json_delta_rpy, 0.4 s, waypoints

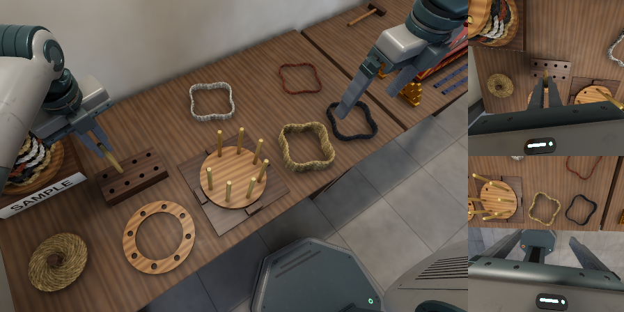R 438 -58 302, 0 0 -100, 0 -100 0, 128. L 630 479 192, 0 1 -100, 34 -94 -1, 11. Base. Camera 267 362 701, 39 -24 -89, -45 -89 5

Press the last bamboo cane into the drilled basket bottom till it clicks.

{"right": {"position": {"x": -0.1, "y": 0.1, "z": 0.1}, "rotation": {"roll": 0.1, "pitch": 0.0, "yaw": 0.0}}, "left": {"position": {"x": -58.0, "y": -160.5, "z": -11.4}, "rotation": {"roll": -0.4, "pitch": 0.3, "yaw": 0.0}, "grip": 0.00}}
